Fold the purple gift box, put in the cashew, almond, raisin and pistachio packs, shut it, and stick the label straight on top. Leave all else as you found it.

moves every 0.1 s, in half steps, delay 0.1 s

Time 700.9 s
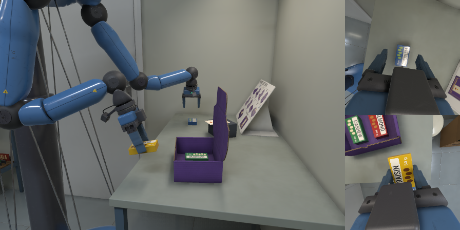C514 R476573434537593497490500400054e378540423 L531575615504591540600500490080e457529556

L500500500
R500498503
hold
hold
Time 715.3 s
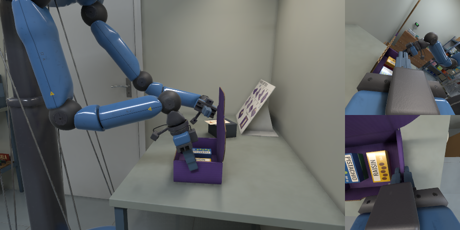C514 R517589430534594498494500400013e417542428 L535555481493500400410458506001e464527537

L489492501502500533500
L482488500504500549500
R499502502500500500527 L480484502503500559521
L482482500502500564500
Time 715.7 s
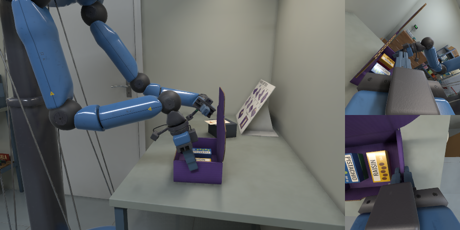C514 R517589430534594498494500400013e417542428 L533553481493500400424436505001e461529537

L484480500504500565500
L486478501504500565500
R500492500 L489476501503500562500
R500452500 L493476505503500557500
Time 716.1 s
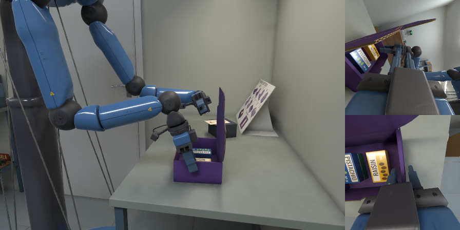C514 R517589430534594498494500400039e417542428 L529549481494500400463407502022e455533537

R500418500 L496480515502500548508
R500438500 L499486546501500534500
L502490571501500521500
L504494552501500511500
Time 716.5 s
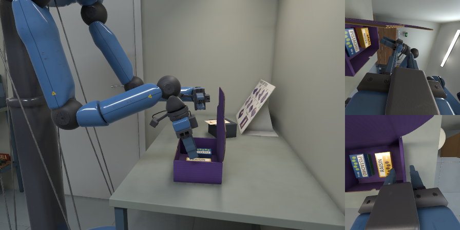C514 R516577430534594498494500400040e419542428 L529545488494500400494400500030e454534538

hold
L500500500
hold
L498500499
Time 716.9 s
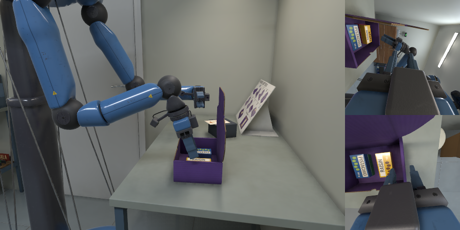C514 R517577430534594498494500400040e419542428 L529545493494500400497400500030e454533540

hold
R498474499504486495505 L503496503506504489515
R501432493507464488500 L512490507520508470500
R500406487508450484500 L518484510529512454500
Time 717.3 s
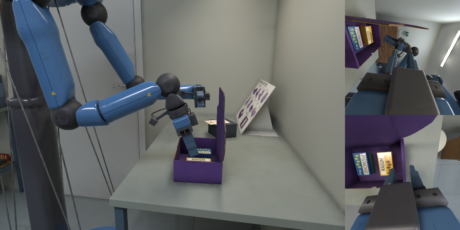C514 R516573429537593503502502400040e419542428 L530544493492505400490401496030e455533540

R500398484510444482500 L521482509530512450500
R508406481511442480500 L522486511530512450500
R519422474511442480500 L522490511532512451500
R533444465511442480500 L522496511532514451500
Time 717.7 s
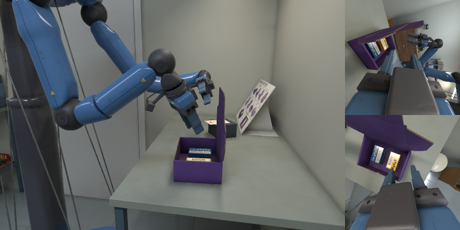C514 R518552425544586527544506410045e422541424 L534541496490531405454415477045e461529541

R552470455510442482500 L521504512532514451500
R564492447510444482500 L520510511532512451500
R571506442508448481500 L521512509530512450500
R556508453507462485500 L519516508529512452500
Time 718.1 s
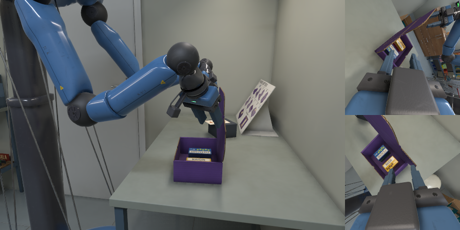C514 R530547415538577551578503438045e437535414 L539542498498555417424445466045e463528540

R526504477504482493500 L518520510531512453500
R503500497 L517520511532512451500
L517518514530512450500
L514512511523510462500
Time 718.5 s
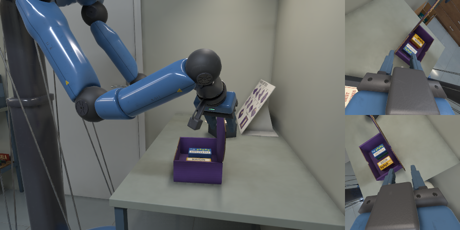C514 R535547410535574558586500448045e446530408 L544546500514571431407486466045e460530537

L507506504511504483500
hold
L501502498500500500500
hold
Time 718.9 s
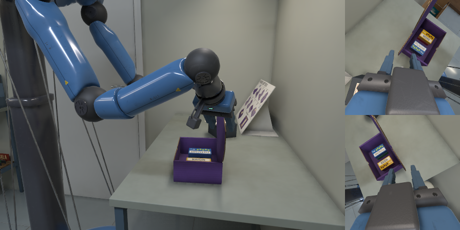C514 R535547411535574558585500448045e445530408 L545548501521574436405500468045e458531536

hold
hold
L497498500
L497498500
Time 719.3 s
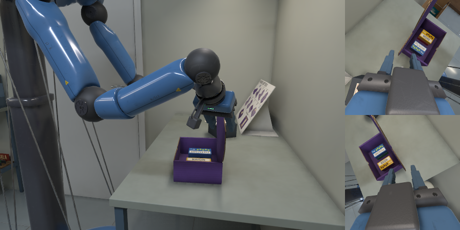C514 R535547411535574558585500448045e445530408 L545548501521574436405500468045e458531536

hold
hold
R482482522495526509495 L498496499498488524495
R465470543492550516500 L497490497495478550500
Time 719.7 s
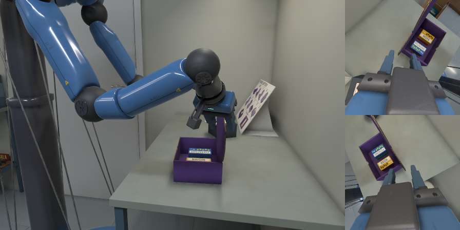C514 R535547411536575556584501446045e445530408 L545548501520574436406498467045e457532536

R460484550490558518500 L496484499493476559500
R466508542490560518500 L494484498493474559500
R472532534492560519500 L495486496494474557500
R474550528491558521500 L498486493493472556500
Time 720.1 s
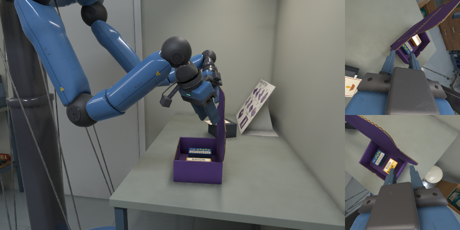C514 R526546421545584532552505415040e435537418 L544545500499576435424457451040e467525536

R477562525491558521500 L498484493490468554500
R477570525490560518500 L498482493488464550500
R476572527490560518500 L498482496487464551500
R475566524490554518500 L498480496487466554500
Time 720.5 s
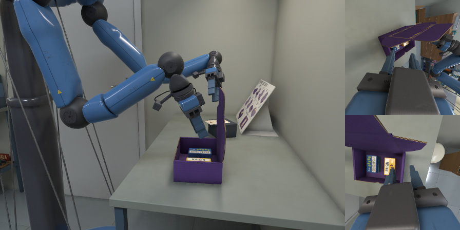C514 R521560426540591506508503400040e426540426 L544541499487567427461429441040e473520537

R486540514496534512500 L499480494486468555500
R496512505 L501482493487470557500
L502482491488472560500
R498500499500500500500 L502480491486474561500
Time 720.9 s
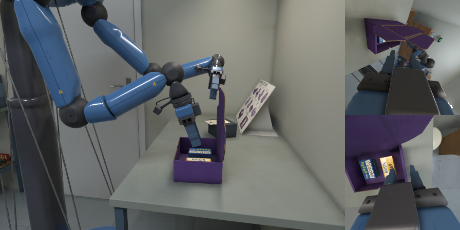C514 R519567429534594495488500401040e424540428 L544537498480552417509417445040e476518540

L502478494488478562500
L502480494489480564500
L505480494489482564500
L505480494489484564500
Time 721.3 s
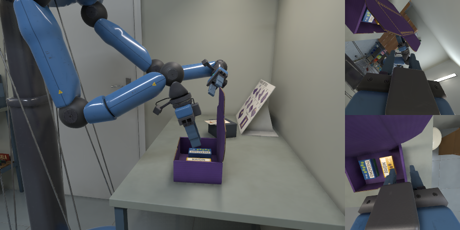C514 R519567429534594495487500401040e424541428 L544533496474533409555428458040e480513541

L505480494491488562500
L506482492492488561500
L508480494492482561500
L507480495493476559500
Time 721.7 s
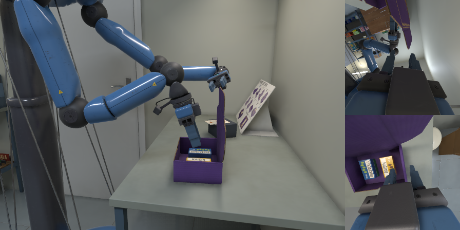C514 R519567429534594495487500401040e424541428 L546529494472513405586460469040e483509542

L508482496494474557500
L508482496494476555500
L505490497495486535500
L501496498
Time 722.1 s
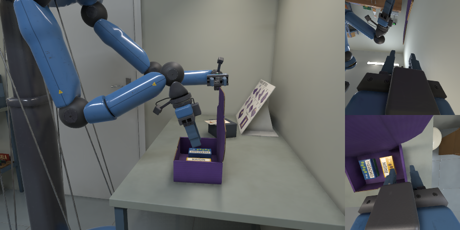C514 R519567429534594495487500401040e424541428 L548525494487501401599498487040e477516542

R501500498
L500500500500500500500
hold
hold
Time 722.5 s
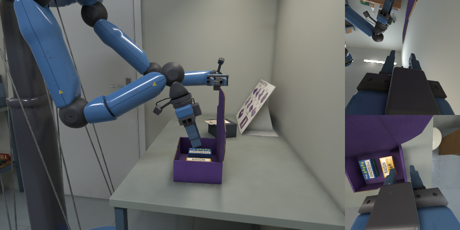C514 R519567429534594495487500401040e424540428 L548525493487500401599500487040e476517542

R499504502 L500504500
R500516500e500518500 L500516500e500518500
R500530500e500534500 L500530500e497536500
R500536500e500540500 L500536500e497542500
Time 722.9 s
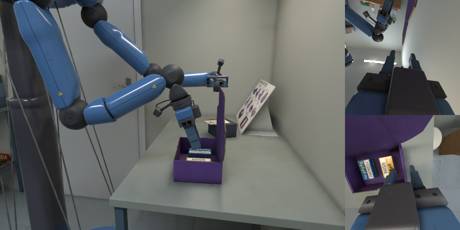C514 R519570429534594495487500401040e424542428 L548528493487500401599500487040e476518542

R500528500e500530500 L500526500e500530500
R500512500 L500512500
hold
hold
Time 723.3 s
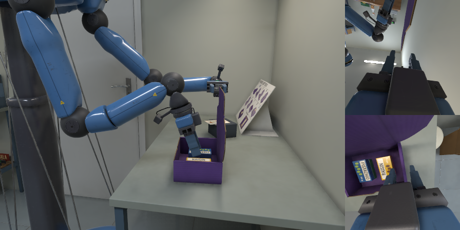C514 R519575429534594495487500401040e424548428 L548532493487500401599500487040e476525542

hold
hold
R498524499 L491502454500500500490
R496548499 L485502413500500500466
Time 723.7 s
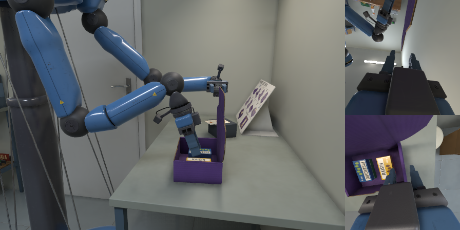C514 R519575429534594495488500401040e424548428 L548532493488500401599500488040e476524542

R494558498 L486500422
R493554496503500500470 L492498452
R496538499 L495500481
R499522502
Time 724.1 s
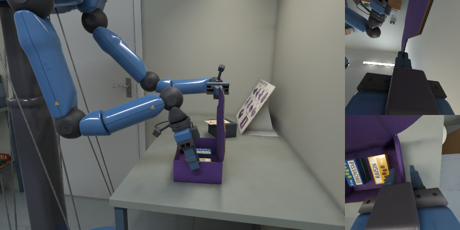C514 R518587429534594496487501401040e420549428 L545532478487500401599500487003e473528536

R500510503 L500500503500500500497
L500500503500500497500
R498500499 L496500502499500489500
L489500501498500477500
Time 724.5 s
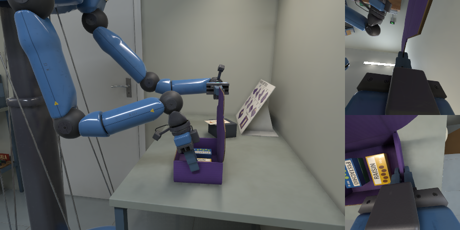C514 R518589429534594496487501401013e419549428 L545532478487500401599498487002e473528535

L483502502495500462500
R500500500499500502495 L480504502495500449500
L477508502494500441500
L477510502492500437500
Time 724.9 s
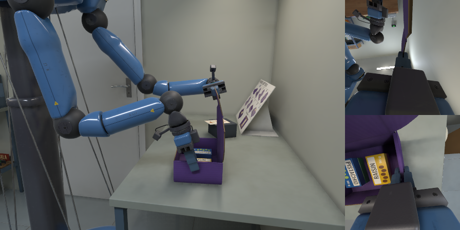C514 R518589429534594496487500401013e420549428 L541533479487500401594468488002e470531536

L479514504493498435500
L479516504492498434500
L483520502493500432500
L486522501495500434500
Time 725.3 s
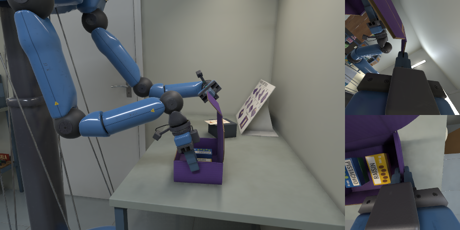C514 R518589429533594496487500401013e420549428 L536536479487499401568427492002e464535536

L487524503493498435500
L490526502493498435500
L494526501493498435500
L497528500493498435500
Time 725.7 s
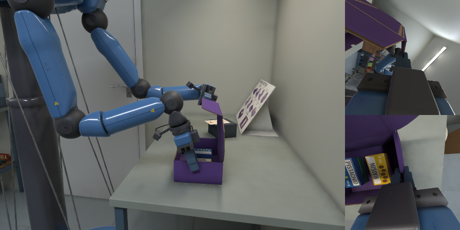C514 R518589429533594496487500401013e420549428 L534541480487500401526404497002e462536536

L500528500493498435500
L503528500493498435500
L507526498493498435500
L511526499492498437500
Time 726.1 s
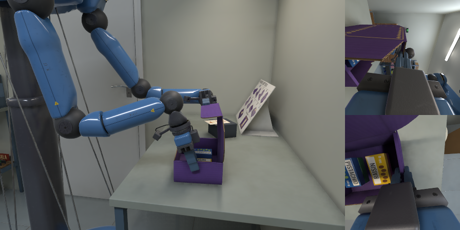C514 R518589429533594496487500401013e420549428 L533547480487500401478403503002e462536536

L514524499492498437500
L514524499493498435500
L517522498494498438500
L517518498494498441500
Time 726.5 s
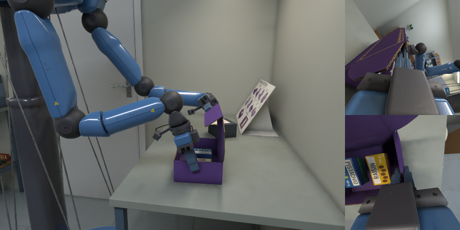C514 R518589429533594496487500401013e420549428 L536552479487500401435424509002e466534536

L517514498495498447500
L517512498495498452500
L514508499495498465500
L508504499498498480500
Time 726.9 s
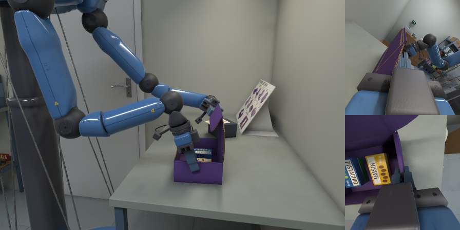C514 R518589429533594496487500401013e420549428 L540555479487500401412454512002e471529536

L499500502501498506500
L490494502504500529500
L483488502506500549500
R499500502498500499527 L479484504508500560520
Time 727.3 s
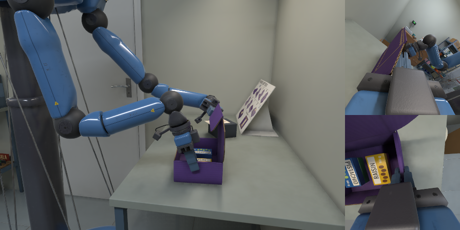C514 R518589429533594496487500401013e420549428 L539554479487500401417445511002e471530536

L480482502508500563500
R500500500500500500500 L483480502508498563500
L486478501508498563500
R500492500 L487476503508500563500
